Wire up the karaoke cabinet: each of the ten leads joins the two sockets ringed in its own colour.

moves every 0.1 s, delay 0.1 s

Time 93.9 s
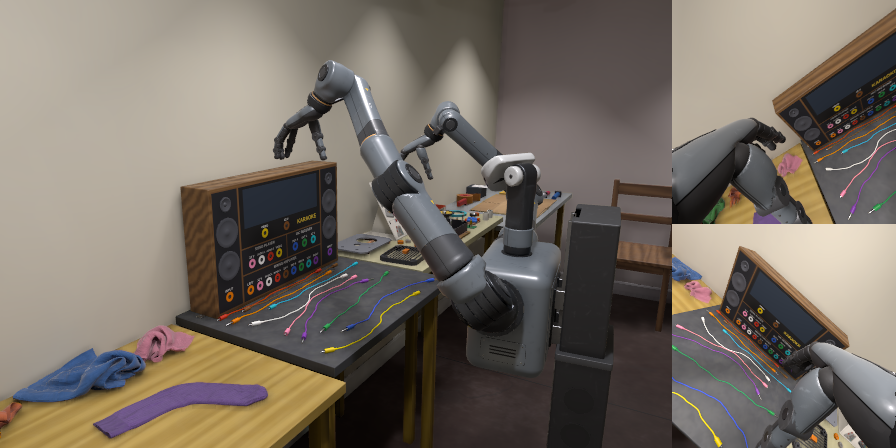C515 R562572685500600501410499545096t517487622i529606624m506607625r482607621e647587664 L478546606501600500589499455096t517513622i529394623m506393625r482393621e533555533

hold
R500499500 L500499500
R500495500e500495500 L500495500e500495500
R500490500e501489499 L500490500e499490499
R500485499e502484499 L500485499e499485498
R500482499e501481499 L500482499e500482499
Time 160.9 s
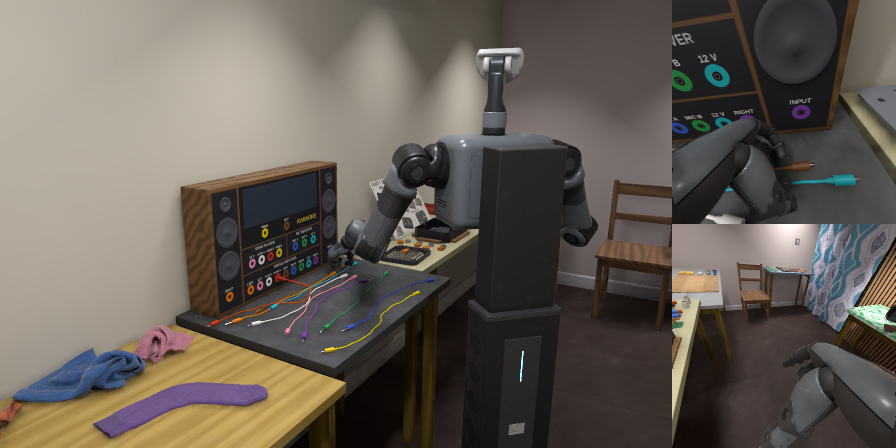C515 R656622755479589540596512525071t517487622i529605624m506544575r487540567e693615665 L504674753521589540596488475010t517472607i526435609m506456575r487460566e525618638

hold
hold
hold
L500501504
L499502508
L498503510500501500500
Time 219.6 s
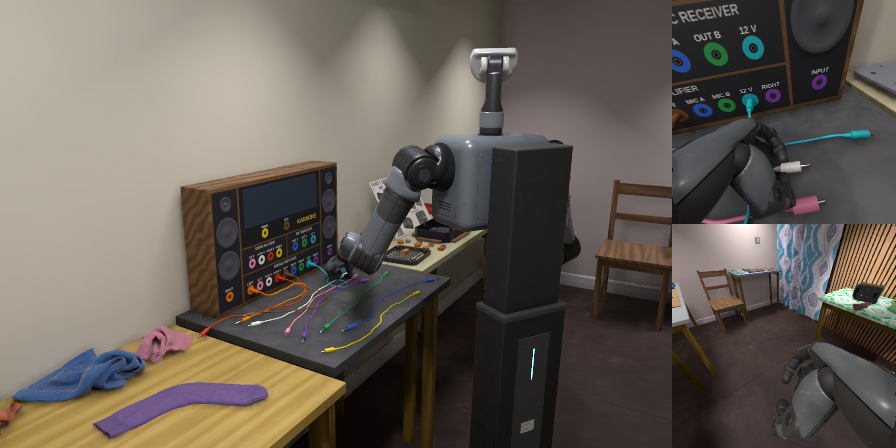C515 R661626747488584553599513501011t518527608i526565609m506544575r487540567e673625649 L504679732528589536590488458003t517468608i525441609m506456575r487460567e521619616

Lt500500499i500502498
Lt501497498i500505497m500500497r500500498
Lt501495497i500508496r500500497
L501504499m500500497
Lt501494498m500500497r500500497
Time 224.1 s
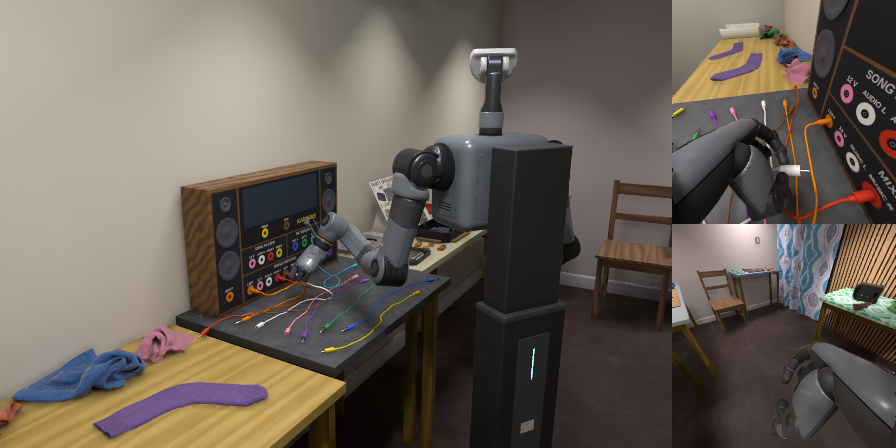C515 R661626747488584553599513501011t518527608i526565609m506544575r487540567e673625649 L465659676464585539539475589000t515467607i525446609m506455564r486457557e536626604

L473525516502486501500
L477519514501491501500
L483512510500496500500
L489506507500499500500
L494502504
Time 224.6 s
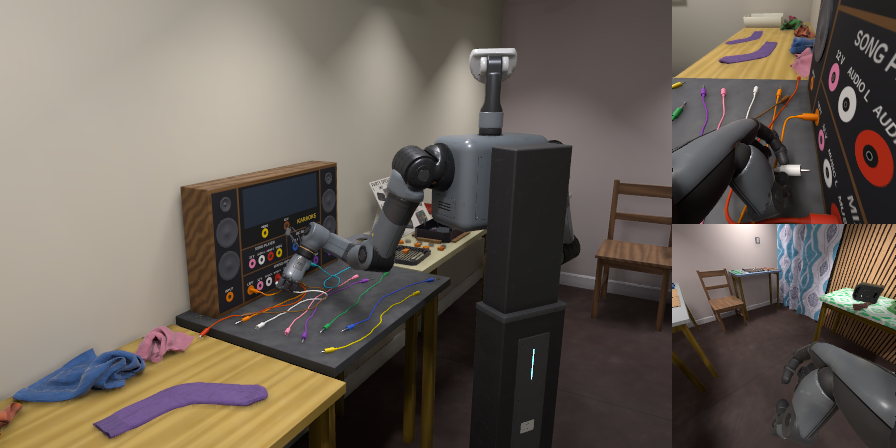C515 R661626747488584553599513501011t518527608i526565609m506544575r487540567e673625649 L451671683456584532518474595000t515467608i525446609m506455564r486457557e528621621

L497500503t503491497i499508496e501499505
R500500500 L498500501t503494498i500506497e503500503
hold
hold
Lt502493497
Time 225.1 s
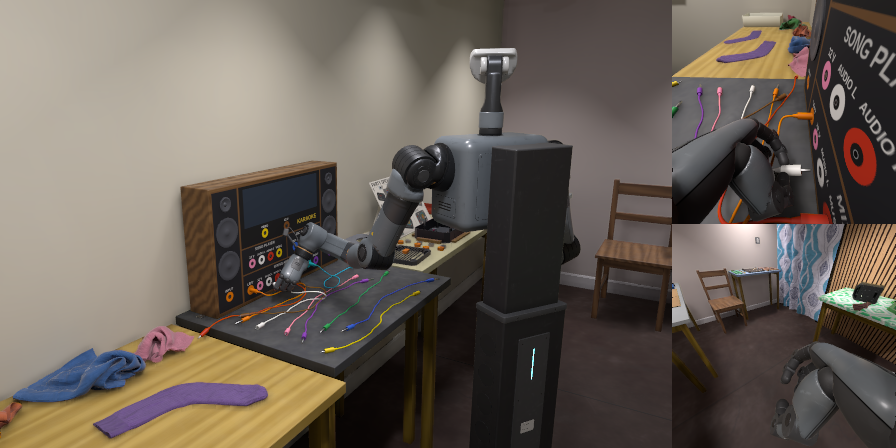C515 R661626747488584553599513501011t518527608i526565609m506544575r487540567e673625649 L449671685456584532518474595001t516467608i525445609m506455564r486457557e528620623

hold
Lt502492497i499507496
L498500502501499501500
L496501504501498501500
L495501504501498501500i499508496
L495501504t502491496
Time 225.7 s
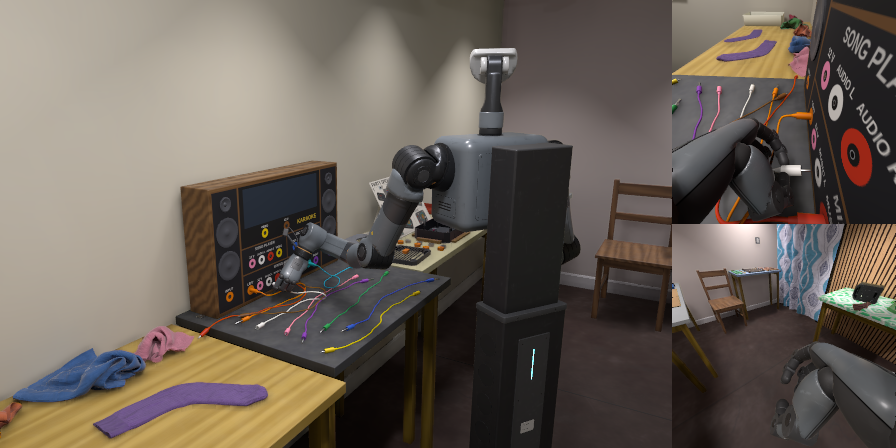C515 R661626747488584553599513501011t518527608i526565609m506544575r487540567e673625649 L448672685455583532517473595001t516467608i525445609m506455564r486457557e527620624

L496500503i499508495
L497500502
L498498501501500501500t503490496i499509495
L499497501502500503500
L499496501502500504500
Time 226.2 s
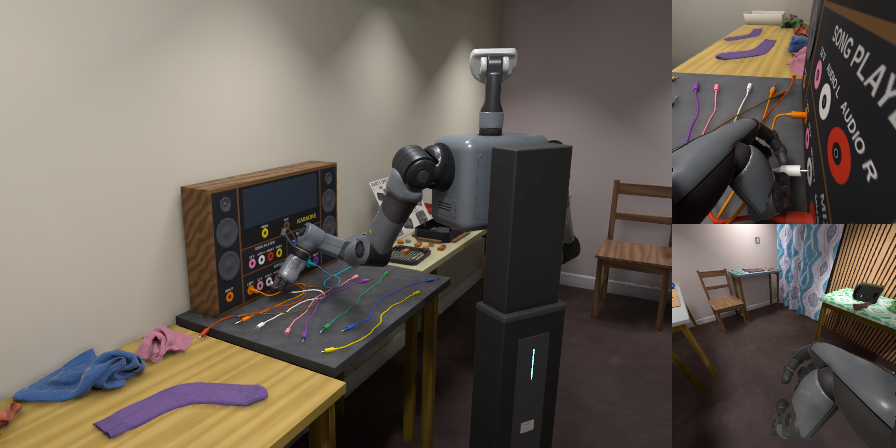C515 R661626747488584553599513501011t518527608i526565609m506544575r487540567e673625649 L446672687453582532517472595000t515467608i525446609m506455564r486457557e526619626

L499495501502500503500t503489495i499510494
L499496501502500503500t504488494i499511493
L499498500t504487494i499512492
hold
hold
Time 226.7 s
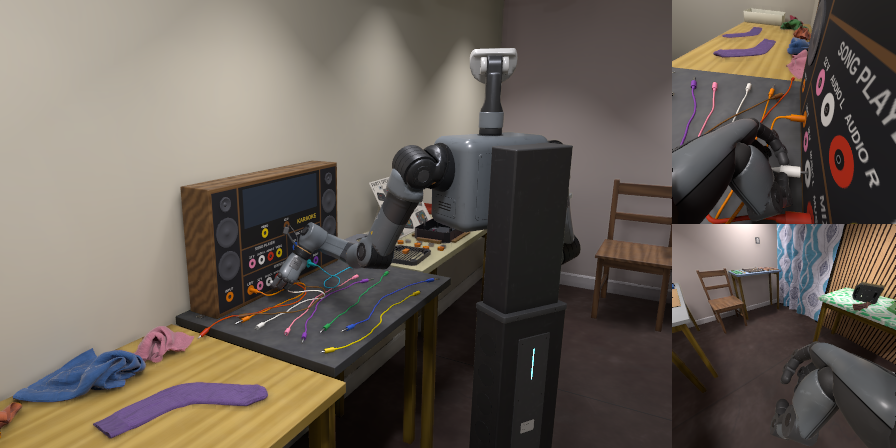C515 R661626747488584553599513501011t518527608i526565609m506544575r487540567e673625649 L446670687449579535518470594000t514467608i525445610m506455564r486457557e527620624

L498498502501498501500t505487494i499513492
L498497503501497501500t506481490i499518488
L497498504500497500500t507477487i498521484
L496499505501497500500t507477486i498522483
L495499505501497501500t508477486
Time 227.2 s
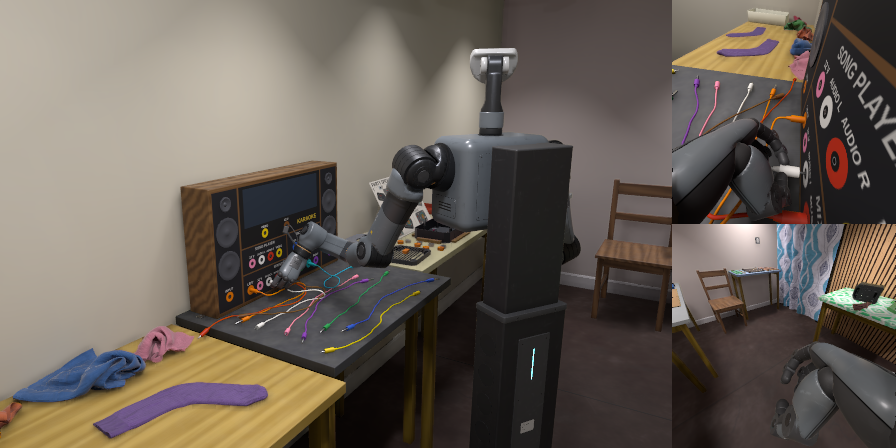C515 R661626747488584553599513501011t518527608i526565609m506544575r487540567e673625649 L445669688447578533515470594000t513465608i525445610m506455564r486457557e527619626

L495499505500497501500i498523482
L495499506501497501500
L494499506501497501500
L494499507
L494499507
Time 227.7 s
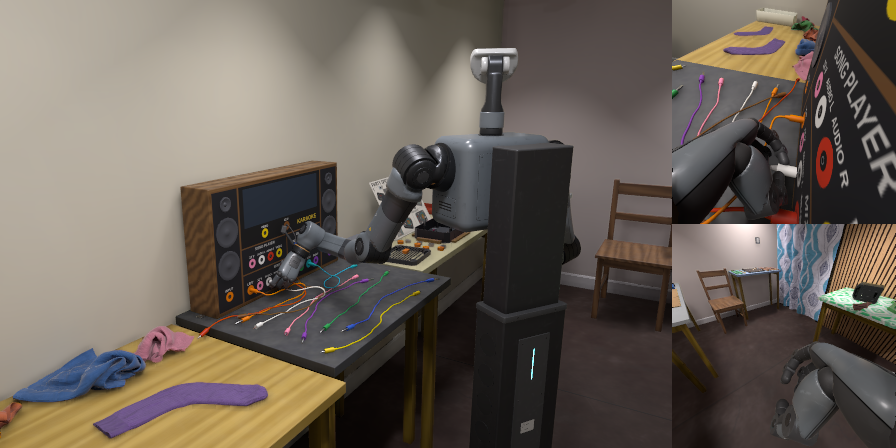C515 R661626747488584553599513501011t518527608i526565609m506544575r487540567e673625649 L444669689445577530509470595000t510463606i525445611m506455564r486457557e526617630

L494498507501500500500
R499500501 L493498508
L495500506
R500501501
hold
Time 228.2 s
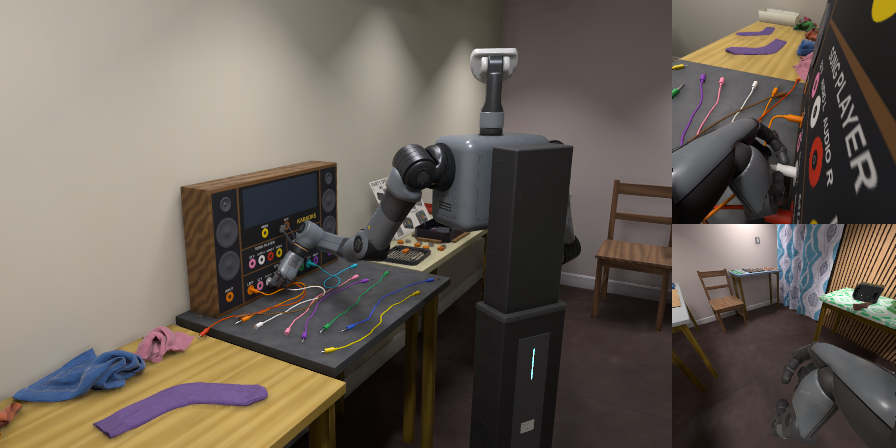C515 R661626747488584553599513501011t518527608i526565609m506544575r487540567e673625649 L443669689444578530508469595000t510463606i525445611m506455564r486457557e525616631

hold
L499500503t511479488
L501500500t509486493i499517487m500501502r500501502
L501500500t506498499i500502494m500502507r500501505
R499500501 L500499500t504507501i501492498m500500508r500503507
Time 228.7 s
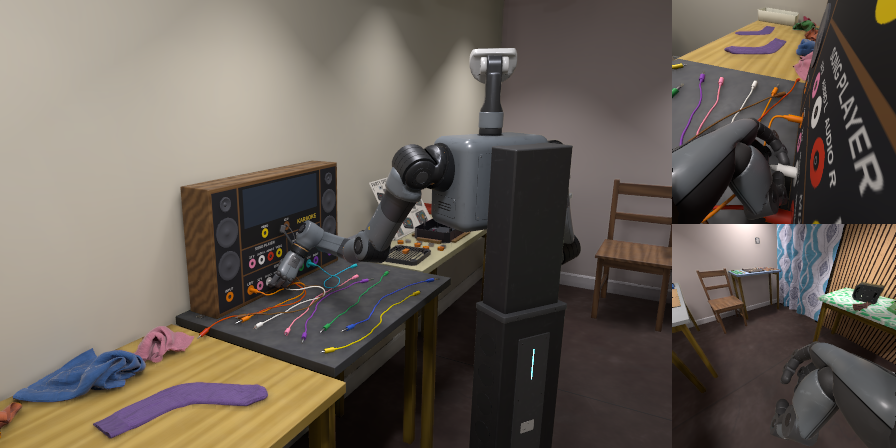C515 R661626747488584553599513501011t518527608i526565609m506544575r487540567e673625649 L443669689444577530509469595000t510463607i525445611m506456565r487458558e525617630

L500497500t504509501i501490498m500499507r500502508
L501495499t505510501i501491500m500500506r500501507
L503493497t504505500i501496500r500500506
L506490495t502501500i500500501
L512488491500502500500i500501500r500499501
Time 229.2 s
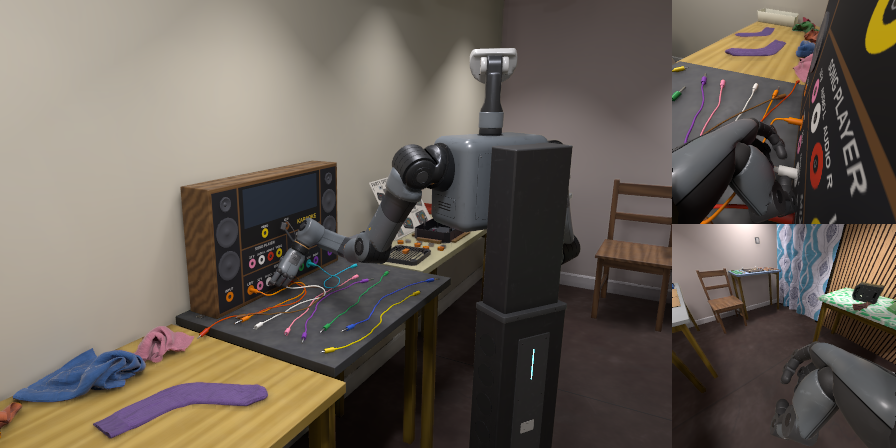C515 R661626747488584553599513501011t518527608i526565609m506544575r487540567e673625649 L444666689444577531509469595011t517473607i526434609m506456575r487460569e526618630

L518486488499506500500i500501500r500500498
L522487485498511500500
L523490485497515500500r500500498e511512465
L522492486496517500500
L522493488496517500500
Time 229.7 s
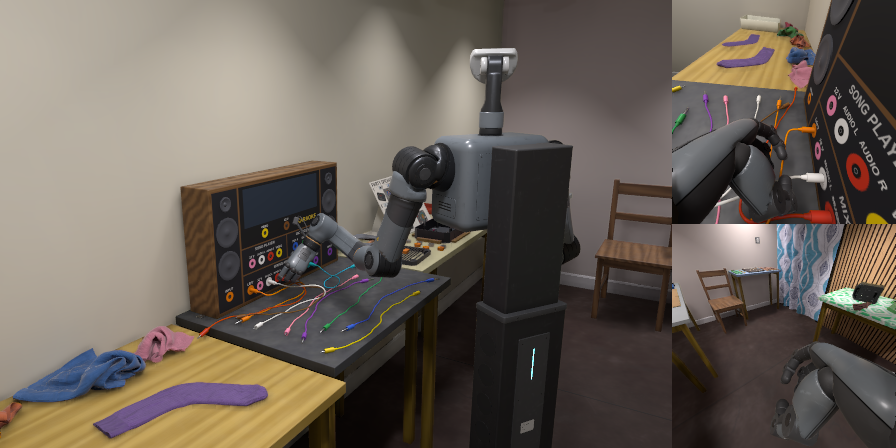C515 R661626747488584553599513501011t518527608i526565609m506544575r487540567e673625649 L455659682451578538527472592010t517472607i526435609m506457575r487460567e532624616

L525495493495517501500
L527496499495517502500
L526497506495517502500
L525499510495517502500
R501500499 L524500513495517503500e498499488
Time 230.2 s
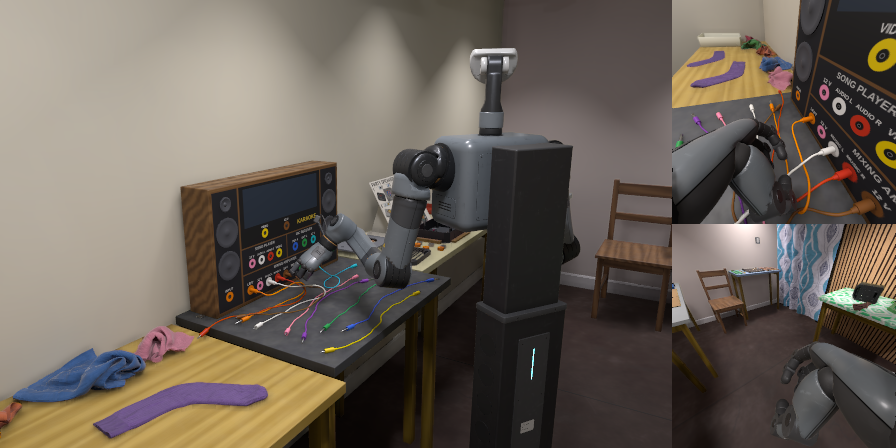C515 R661626747488584553599513501011t518527608i526565609m506544575r487540567e673625649 L469657681463581545556481581010t517472607i526435609m506457575r487460567e538626602

R500500500 L522500515495517503500
L520501516496517503500
L520501517497517502500
L520501518497518502500
L519501519498518502500
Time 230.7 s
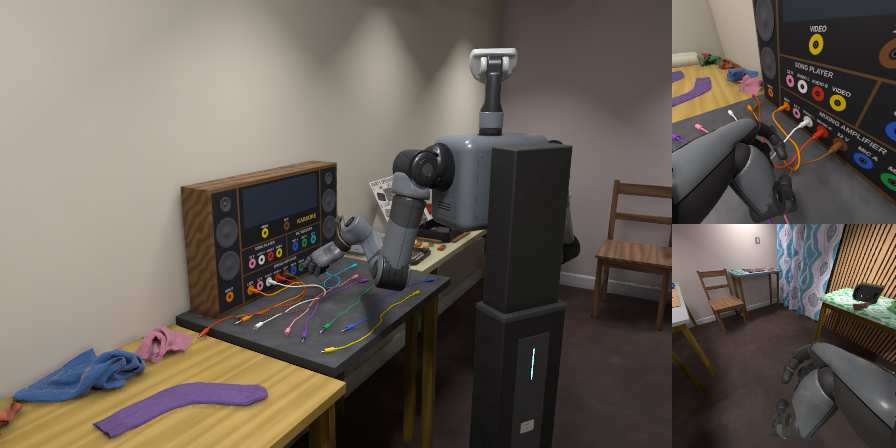C515 R661626747488584553599513501011t518527608i526565609m506544575r487540567e673625649 L481657691474583549580490559010t517472607i526435609m506457575r487460567e537626597

L519501519498518501500e491497497
L519501519498518500500e490497498
L518501519498518499500e492498499
L519502519498518498500e492498501
L519501519499518498500e491497502
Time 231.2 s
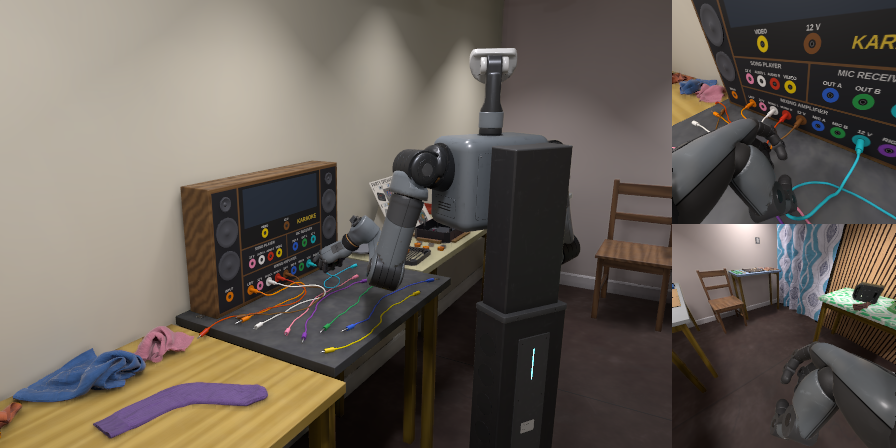C515 R661626747488584553599513501011t518527608i526565609m506544575r487540567e673625649 L491658701489585551595493532010t517472607i526435609m506457575r487460567e533625596

L519501519499517498500e491497503
L518502519498517498500
L518503519497518498500
L518504519498518498500
L518506519498518498500
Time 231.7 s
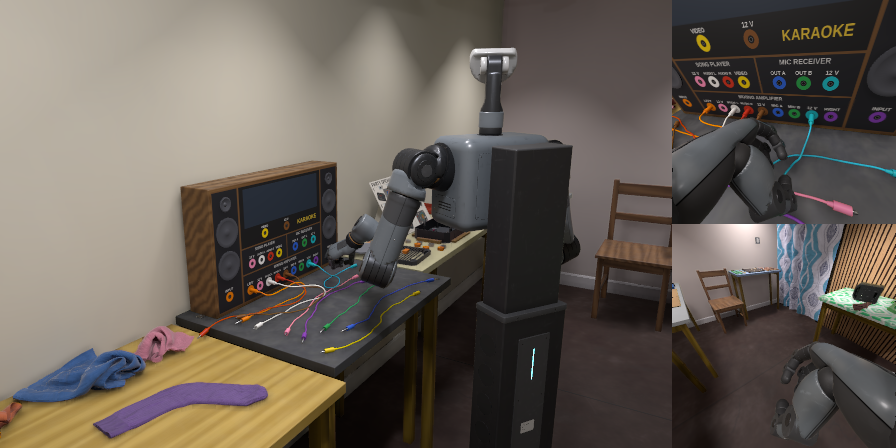C515 R661626747488584553599513501011t518527608i526565609m506544575r487540567e673625649 L503659713511587547599490495010t517472607i526435609m506457575r487460567e528623598

L517509518497518499500
L516512516498517500500
L513518514499517500500
L509522510499515500500
L504521505499509500500e493497504
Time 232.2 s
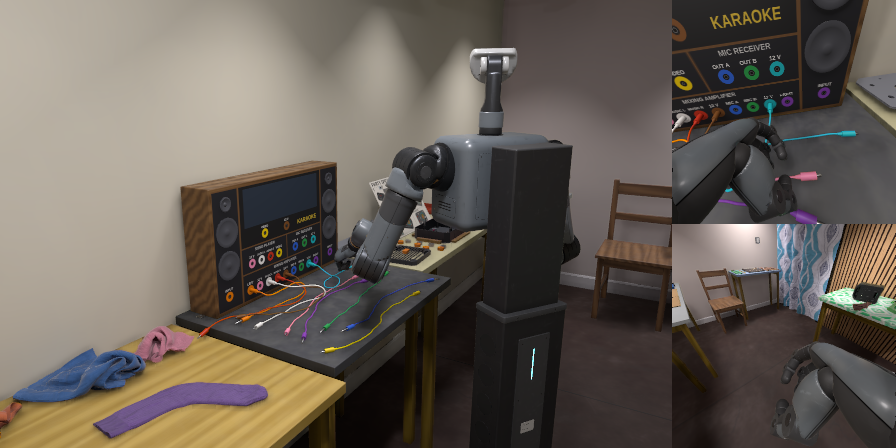C515 R661626747488584553599513501011t518527608i526565609m506544575r487540567e673625649 L512667722526589537592488463010t517472607i526435609m506457575r487460567e523621603

L501518501
L500512500
L500506500
L500503500
hold
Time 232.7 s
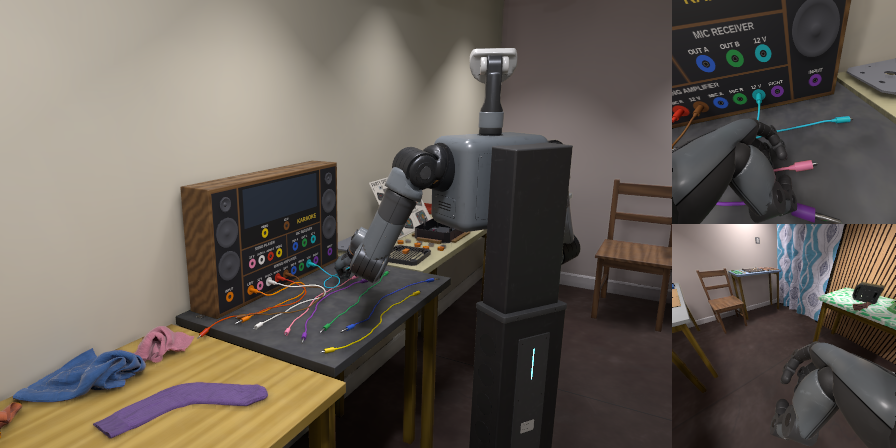C515 R661626747488584553599513501011t518527608i526565609m506544575r487540567e673625649 L513674722528589536590488459010t517472607i526435609m506457575r487460567e522621605

hold
hold
L502502504
L503504509
R500500500 L503506512500499500500
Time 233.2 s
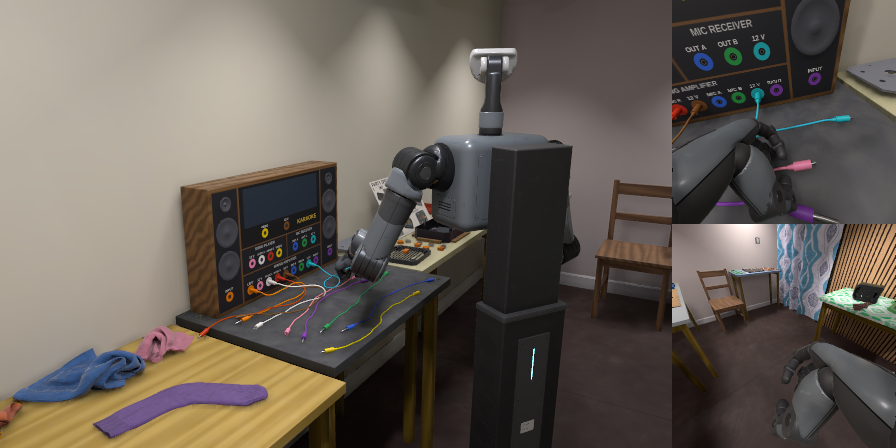C515 R661626747488584553599513501011t518527608i526565609m506544575r487540567e673625649 L513675723528589536590488459010t517472607i526435609m506457575r487460567e522621605

L503510510
L502511506
L500510502500499501500
L500506500
hold
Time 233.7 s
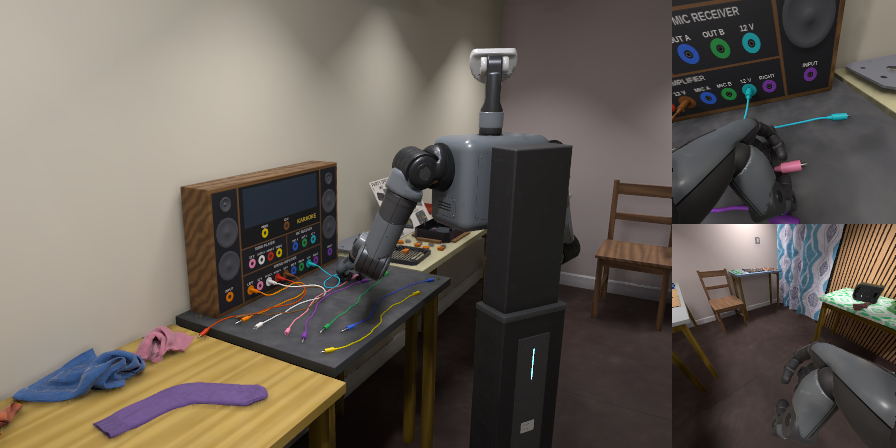C515 R661626747488584553599513501011t518527608i526565609m506544575r487540567e673625649 L514679727527589536591488460010t517472607i526436608m506457575r487460567e525622611

hold
Lt500498501i500502501
Lt500496501i500504501
hold
Lt500497500i500505500
L500504499i500505500
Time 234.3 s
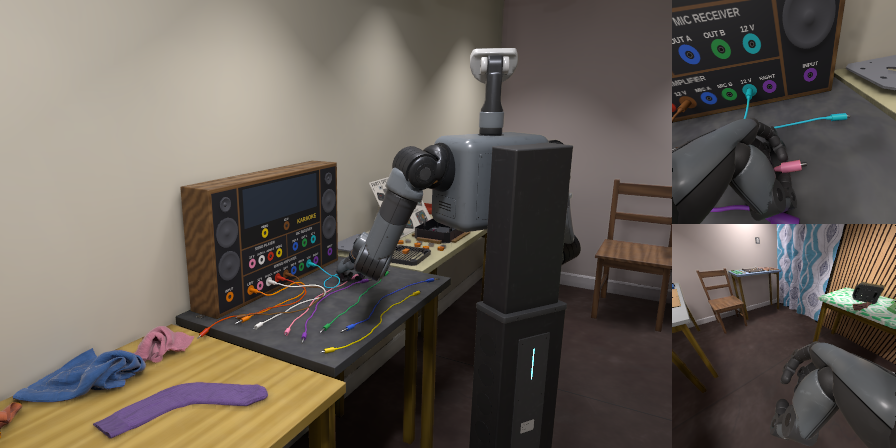C515 R661626747488584553599513501011t518527608i526565609m506544575r487540567e673625649 L514679727527589536591489460005t518469608i525438609m506457575r487460567e525622611

Li499505500
Lt499501500i500501500
Lt500499500i500502499m500500499
Lt500496499i500504498m500500497r500500497
Lt500494498i499506497
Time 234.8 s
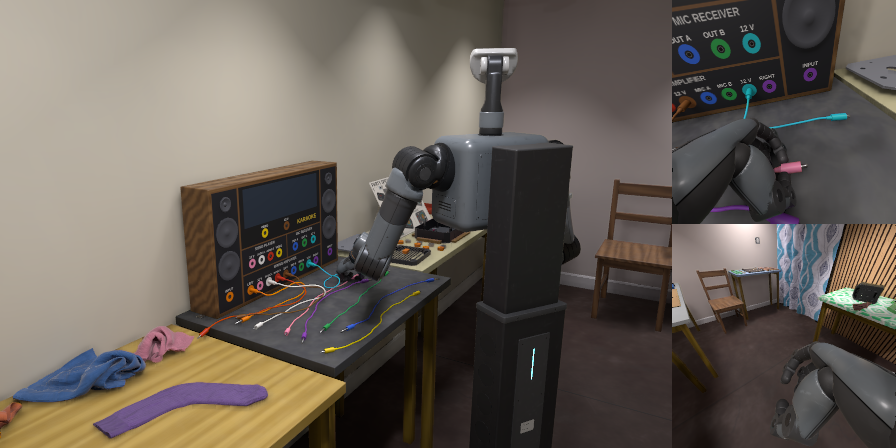C515 R661626747488584553599513501011t518527608i526565609m506544575r487540567e673625649 L514679728527589536591489460002t518468607i525443609m506457575r487460567e525622611

Lm500500497r500500497
Lm500500497r500500497
Lm500500497r500500497
Lm500500497r500500497
hold
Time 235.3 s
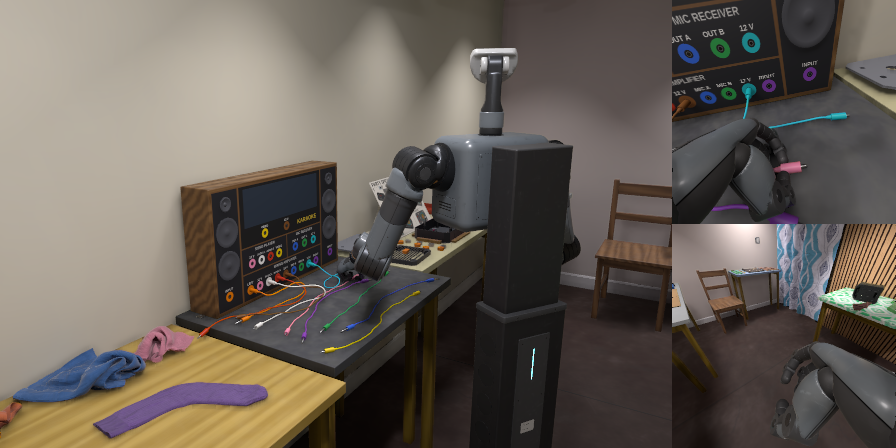C515 R661626747488584553599513501011t518527608i526565609m506544575r487540567e673625649 L514679727527589536591489460001t518467606i525444608m506456570r487460562e525622611

L500502499t500493498i499507497m500500497r500500497
L501497497t501490497i499510495m500500497
L502491495500499499500m500500497r500499498
L504480492500495499500m500500497r500499498e499500492
L506471488500491499500t502494498i500506497m500499498
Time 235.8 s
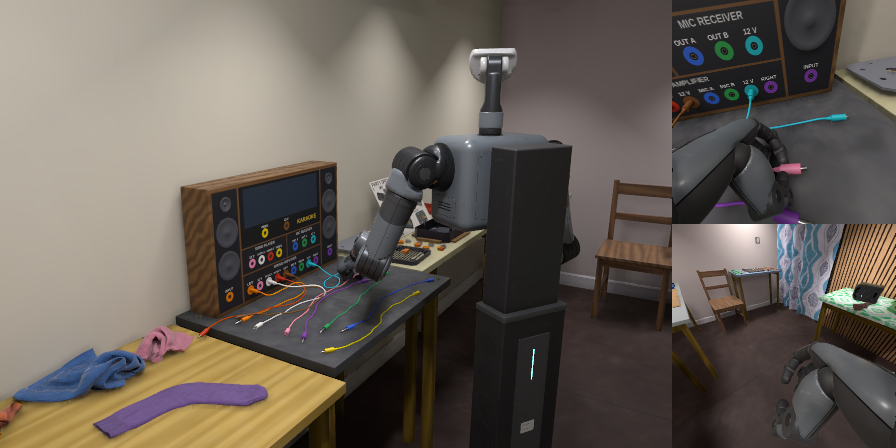C515 R661626747488584553599513501011t518527608i526565609m506544575r487540567e673625649 L515678727527589536591488461000t516467607i525445608m506456566r487459558e525622609

L506467481500487498500i500505498r500499499
L505468474499484497500t502493498i500506497m500499499
L501471468499483496500t502492497i499508496
L498476465499482496500t502490496i499509495r500499500
L496480463500482497500t502489495i499510494e513503478
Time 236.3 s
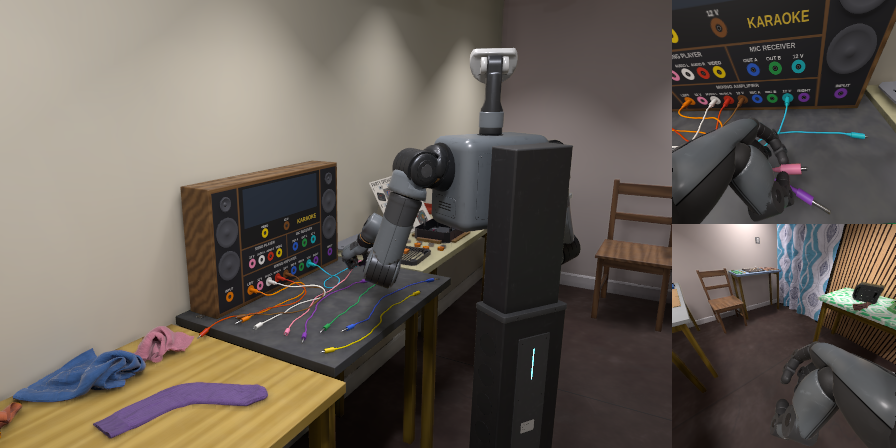C515 R661626747488584553599513501011t518527608i526565609m506544575r487540567e673625649 L517660713521588543598483488001t516467607i525445609m506455563r487458557e530624601

L494482461500482497500t503488495i499510494e512501476
L491484461500482497500
L489486462500483496500
L484489463500483496500
L479491465500482497500
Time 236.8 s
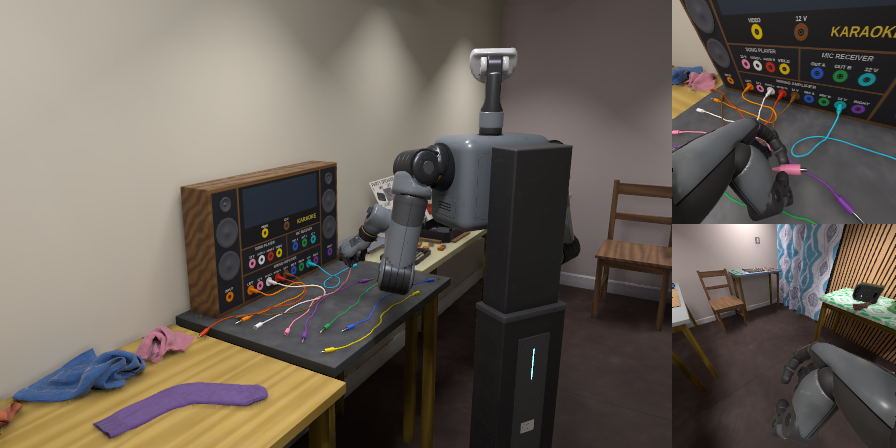C515 R661626747488584553599513501011t518527608i526565609m506544575r487540567e673625649 L512650692511587549595476521000t515466607i525445609m506455563r486457557e539625588

L473494468501482497500e508498486
L469497471501482497500e505498490
L466499476501482498500t503491496i499509495e505500496
L464501480501483498500t503492497i499508496e504501502
L462503483501483497500t503495498i500505497r500500499e501502506
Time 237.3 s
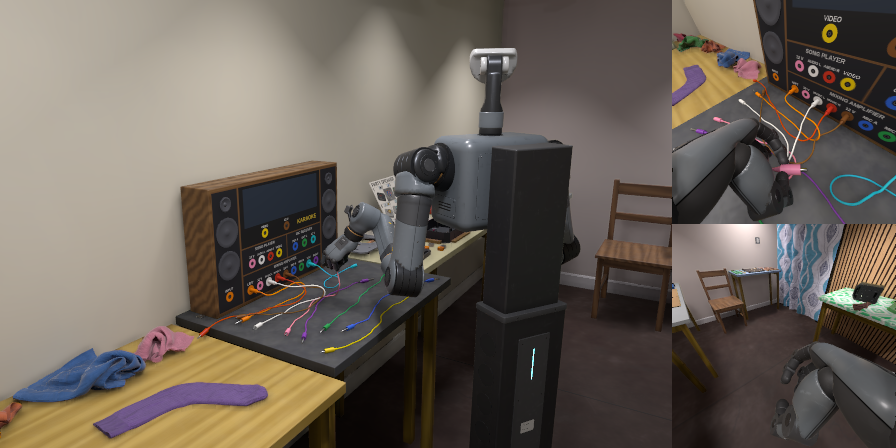C515 R661626747488584553599513501011t518527608i526565609m506544575r487540567e673625649 L496648675498585552581470551000t515466607i525445609m506455563r486457557e544624581

L461504484502482497500e498502509
L461505486502482498500e497502511
L461507488502482499500e495503514
L461510491502482499500t502493497i499506497r500500501e492503517
L461513495502483499500t502492496i499507496e490502520
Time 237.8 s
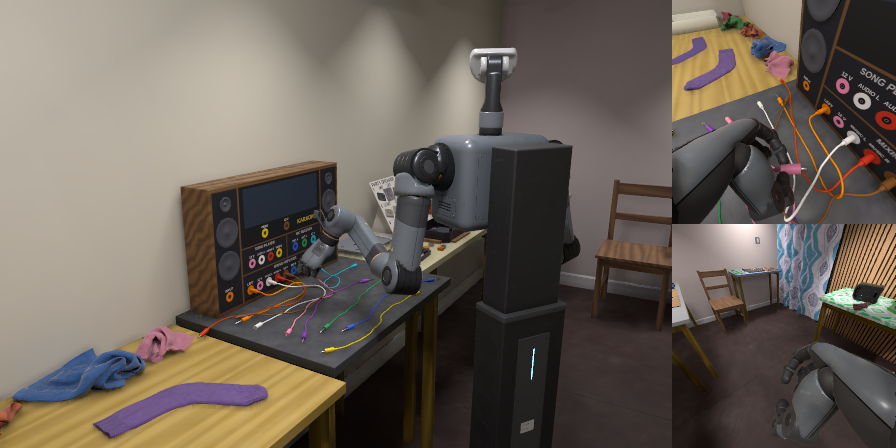C515 R661626747488584553599513501011t518527608i526565609m506544575r487540567e673625649 L474652667484583553558465574001t516467608i525445609m506455563r486457556e543625586

L462517501503483499500t502491496i499508495e488501524
L464521506503482499500t503490496i499509495e487500527
L468524511503482499500t503489495i499510494e486499531
L471525515503483499500t503488495i499511494
L474524517503485500500
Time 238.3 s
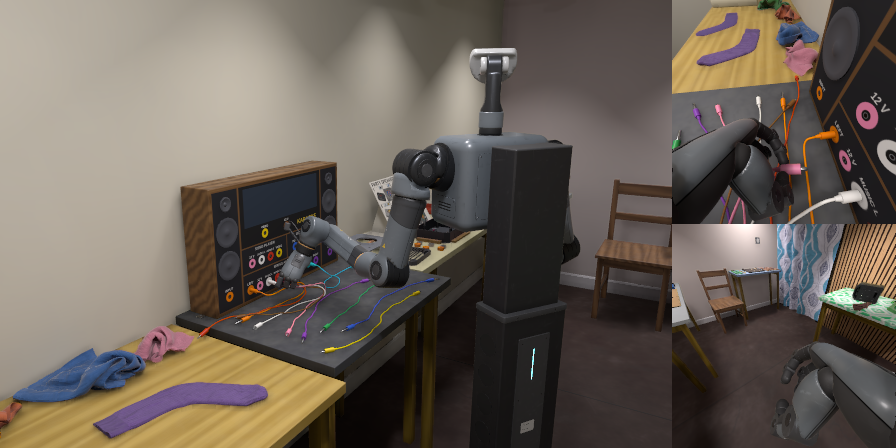C515 R661626747488584553599513501011t518527608i526565609m506544575r487540567e673625649 L453663669469581549529459586000t516467607i525445609m506455563r486457557e536626600

L477520515502489500500
L482513511501494500500
L487507508500498501500
L493503505t503490496i499510495
L496500503t502493498i499507497r500500499
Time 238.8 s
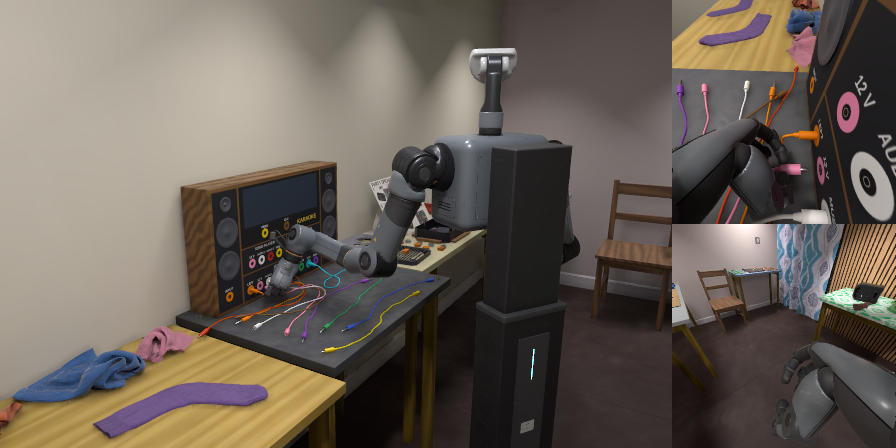C515 R661626747488584553599513501011t518527608i526565609m506544575r487540567e673625649 L443671676463580546517457589000t516466607i525445609m506455563r486457557e529623614

Lt502494498i499506497
L499500501
hold
hold
hold
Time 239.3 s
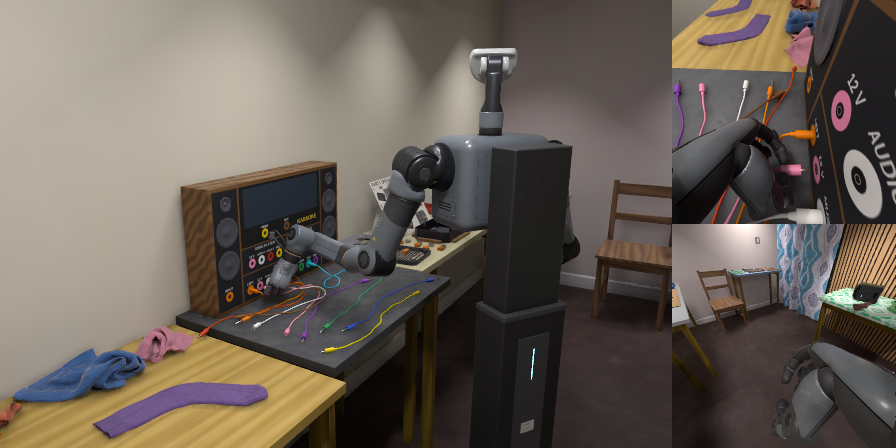C515 R661626747488584553599513501011t518527608i526565609m506544575r487540567e673625649 L442671676462580546517457589001t516467608i525445609m506455563r486457556e528622615

hold
hold
hold
hold
hold
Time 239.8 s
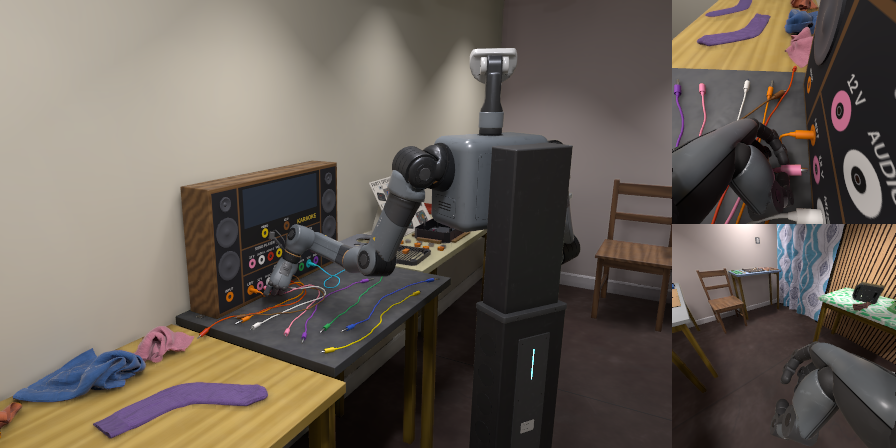C515 R661626747488584553599513501011t518527608i526565609m506544575r487540567e673625649 L442671676462580546517457589001t516467608i525445609m506455563r486457556e528622615

hold
hold
L496500501500499500500
L493500502500498500500
L494499503
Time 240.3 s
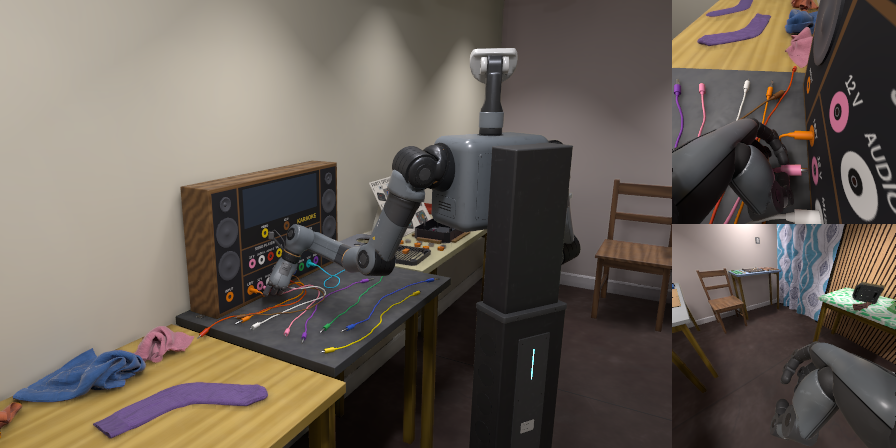C515 R661626747488584553599513501011t518527608i526565609m506544575r487540567e673625649 L441671677462580546516457589001t516467608i525445609m506455563r486457556e527622615

L495500503t503492497i500507496r500500501
L496500503t503491496i500508495
L496499503501500500500t503490495i499509494
L496498503501500501500t503489495i499511494
L496497503501500502500t503488494i499512493
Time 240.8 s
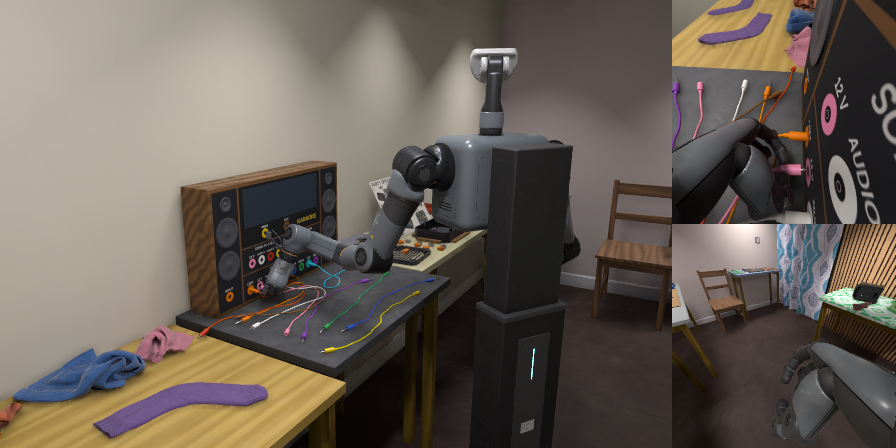C515 R661626747488584553599513501011t518527608i526565609m506544575r487540567e673625649 L440671677461580546514456589000t515467608i525445609m506455563r486457557e526621617

L496496503502500503500t504487494
L496496504502500503500
hold
L497497503501501502500
hold
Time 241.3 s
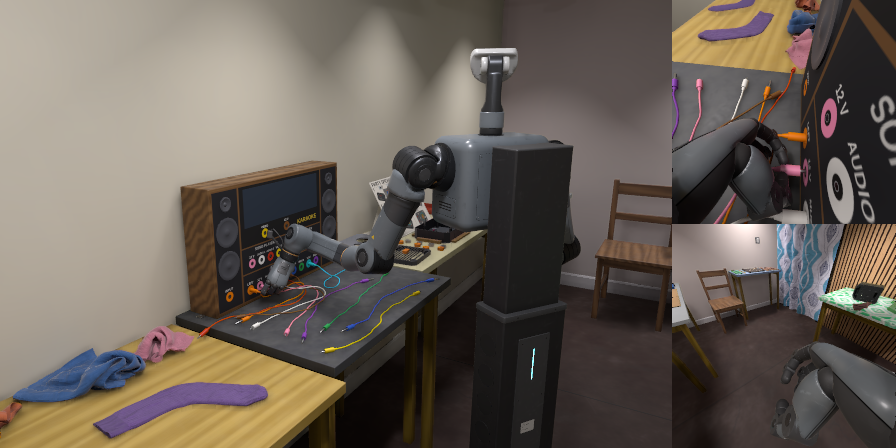C515 R661626747488584553599513501011t518527608i526565609m506544575r487540567e673625649 L439670678458578547515455588000t515466608i525445609m506455563r486457557e526622617

hold
hold
L496496504500500500500t505482491i498517489m500500501
L495495505t506478487i498521485
L494496506500500501500t506478487i498521484
L493497507500499501500t507478487i498522483
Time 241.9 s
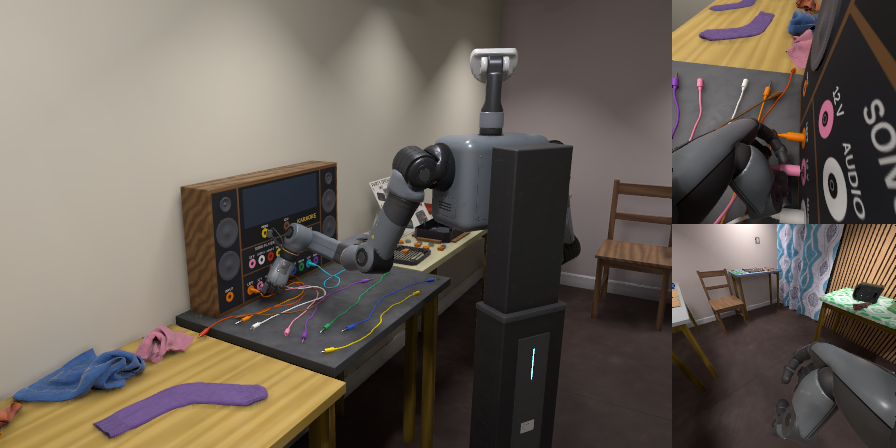C515 R661626747488584553599513501011t518527608i526565609m506544575r487540567e673625649 L439670678457577547514455588000t514465607i525444610m506455564r486457557e526621617

L493497507m500500499
R500500500 L493497508
L494498507501501501500
L495498506
L496498506
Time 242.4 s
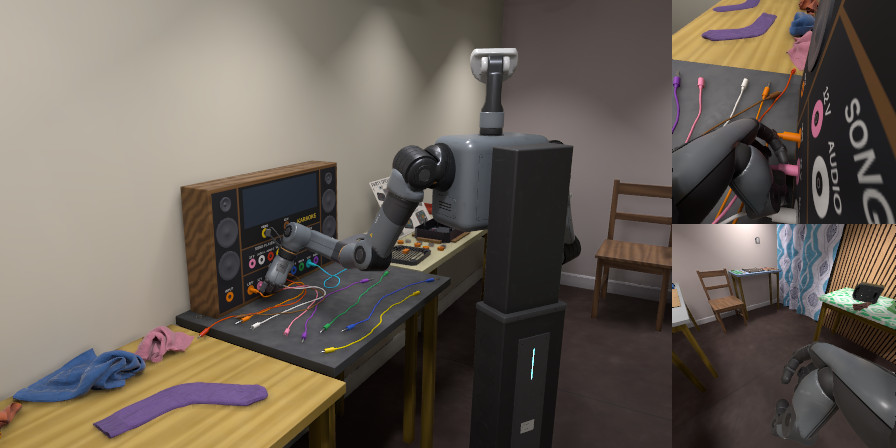C515 R661626747488584553599513501011t518527608i526565609m506544575r487540567e673625649 L437669679456577545512455589000t512463607i525444610m506455563r486457557e525620620

hold
hold
hold
L498499503t508482489i498520485m500500501
L501500500t506492495i499510492m500501505r500502504
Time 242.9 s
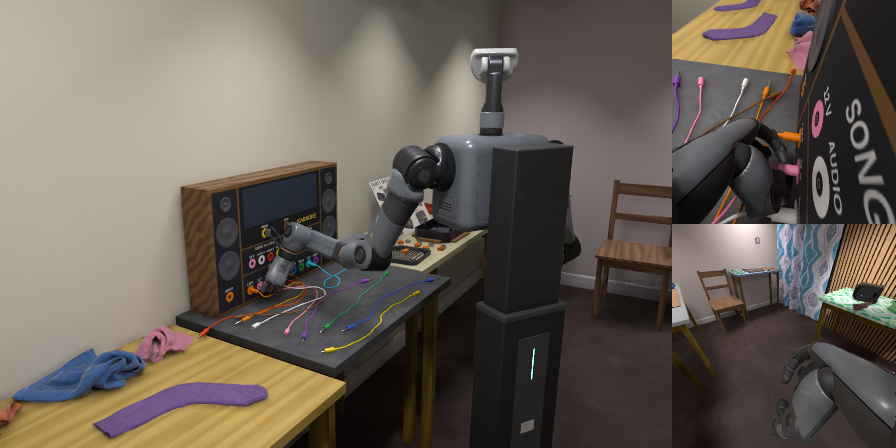C515 R661626747488584553599513501011t518527608i526565609m506544575r487540567e673625649 L437669680455577545511455589000t512463607i525444610m506455563r486457557e525620620

L501500499t504504501i500496498m500500506r500502507
R499500501 L500499499500501500500t504508502i501491499m500501508r500500507
L500498499t504509502i501491500m500500507r500500507
L500496498t502506500i501492500m500500505r500501506
L502493496t501502499i501494500m500500504r500501505e499501494
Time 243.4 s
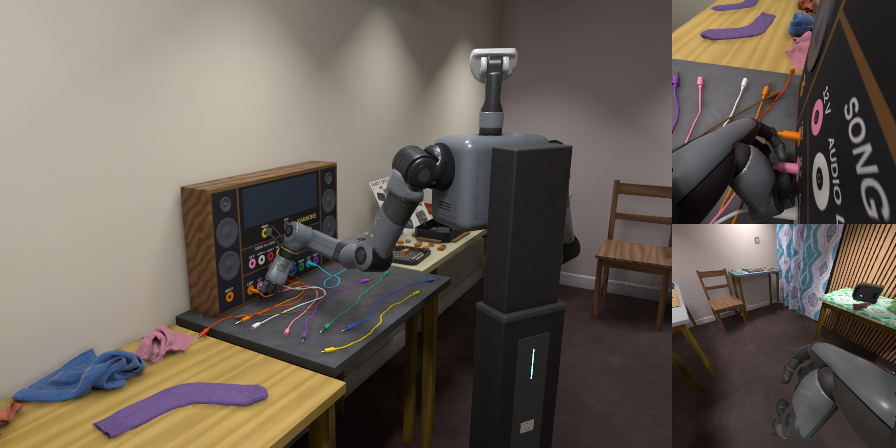C515 R661626747488584553599513501011t518527608i526565609m506544575r487540567e673625649 L438669680455577546513455588007t517470608i525438609m506456572r487458565e526621619

L505490494t500500499m500500502r500501503
L511484493499502500500r500500499
L518478492497505501500i500502500m500500499
L523472491495510502500r500500498
L526470489493513502500i500503500
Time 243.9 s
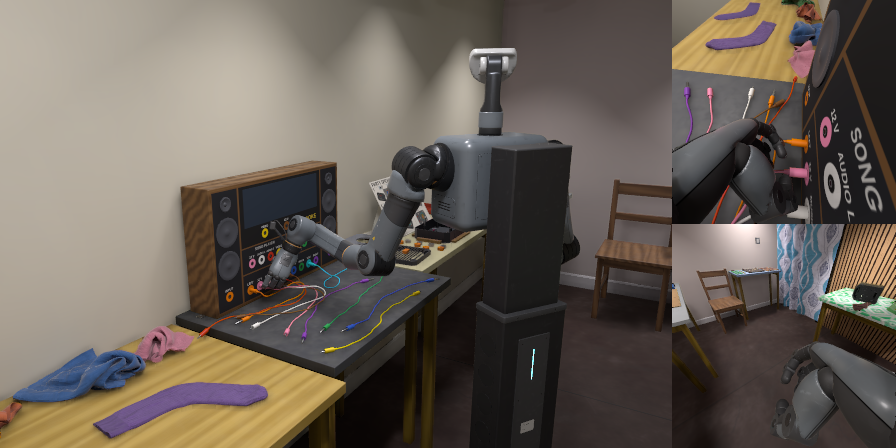C515 R660626747488584553599513501011t518527608i526565609m506544575r487540567e673625649 L442661677457577546516456589012t518472607i526433609m506456575r487460568e528623614

L527469488492514503500
R500500499 L529469489492514504500e506503475
L529470489492514504500
R501500500 L528470489493515504500
L528470488493515504500
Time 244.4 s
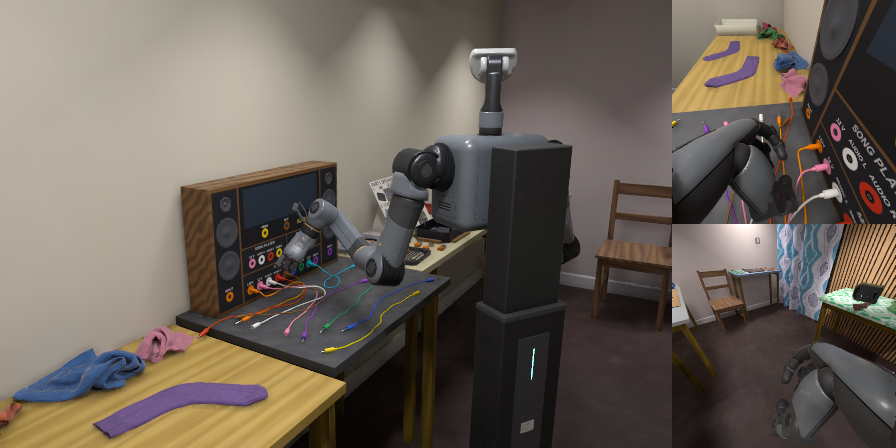C515 R661626747488584553599513501011t518527608i526565609m506544575r487540567e673625649 L456646671463581545539469587010t518472607i526436609m506456575r487460567e533625601

L527471488493513505500
R499500500 L523475490495511505500e499497479
L519480492496510503500
L513486494497507502500
L508491497498504502500
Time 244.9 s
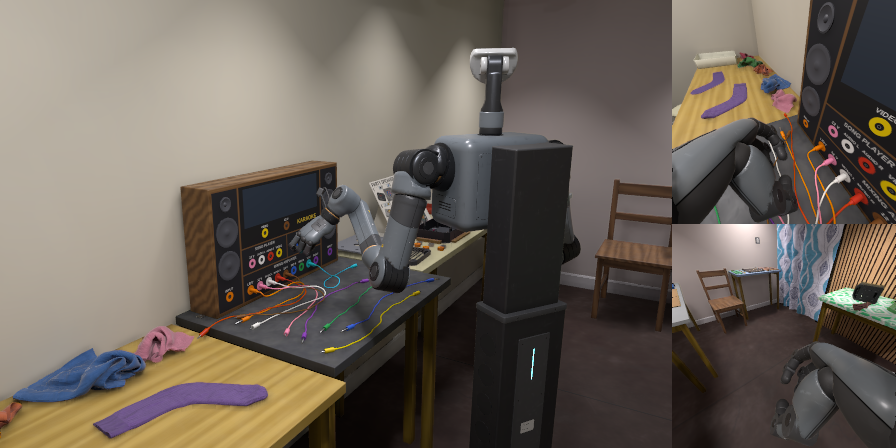C515 R661626747488584553599513501011t518527608i526565609m506544575r487540567e673625649 L471629665467584544563484576010t518472607i526436609m506456575r487460567e535624589

L505495499499503501500
hold
hold
hold
B500500501
B500500506
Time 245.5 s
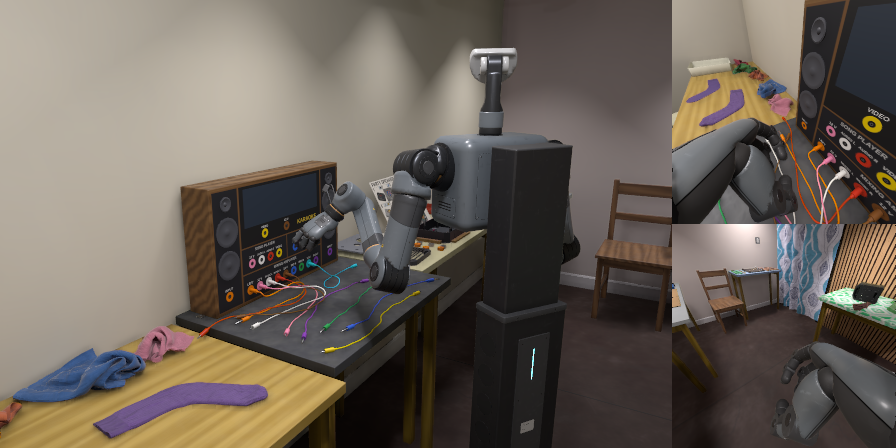C515 R661626747488584553599513501011t518527608i526565609m506544575r487540567e673625649 L474626664468584544567486573010t518472607i526436609m506456575r487460567e535624587

B500500513
B500500522
L499500499 B500500528
R499499500 B500500535
L500500499 B500500540
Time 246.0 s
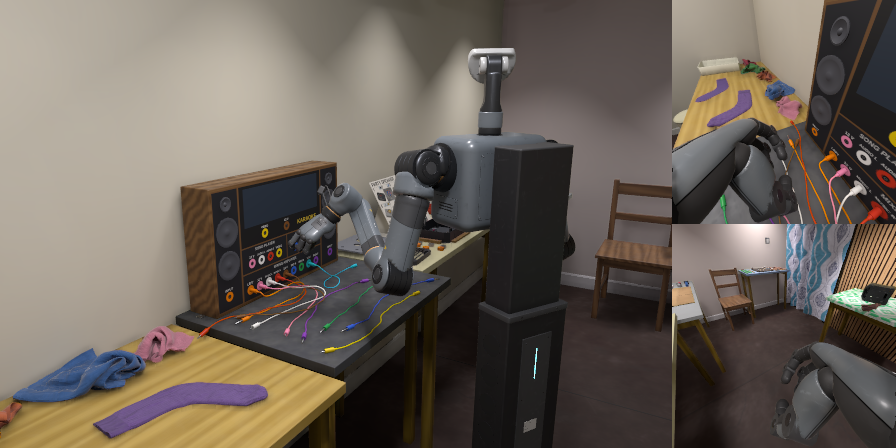C515 R651626750485584552599513508011t518527608i526565609m506544575r487540567e670625652 L470626654465584542561486578010t518472607i526436609m506456575r487460567e536624583

R499500500 B500500546
L500500499 B500500551
B500500557
B500500562
B500500566
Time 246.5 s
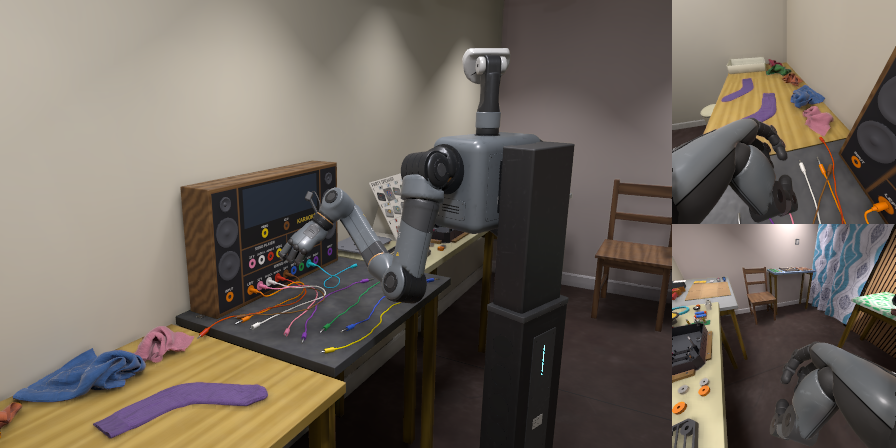C515 R622626756475584548595513527011t518527608i526565609m506544575r487540567e661625663 L464626626458584534545486588010t518472607i526436609m506456575r487460567e542624569

L500500499 B500500570
B500500574
B500500577
R499500500 B500500579
L500500500499499500500 B500500581
